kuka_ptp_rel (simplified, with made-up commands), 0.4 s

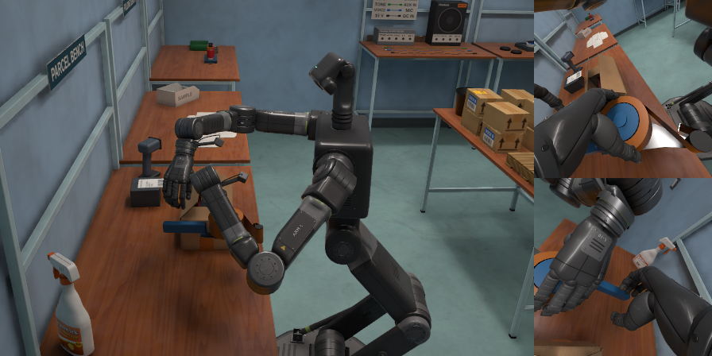R joints 94 2 -80 72 98 -65 -16, 469 166 240, 0 -1 -100, 10 99 -1, 45, tips 15 17 124, 21 77 125, 4 76 126, -12 77 122, -28 79 109. L joints 43 47 -24 119 99 -95 -16, 337 175 189, -24 -6 -97, -23 97 -1, 96, tips 15 12 123, 21 -108 122, 4 -107 125, -12 -103 122, -28 -101 104. Torso joints 293. Base. Camera 78 1598 1012, 9 -90 -42, -99 -11 3

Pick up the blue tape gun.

R: PTP_REL {A1 0.06, A2 -0.52, A3 0.03, A4 -0.74, A5 0.22, A6 -0.42, A7 -0.36}
R: GRIP(44.8)
L: PTP_REL {A1 2.66, A2 -2.66, A3 -2.19, A4 0.56, A5 3.98, A6 -3.88, A7 -2.90}
L: GRIP(89.6)
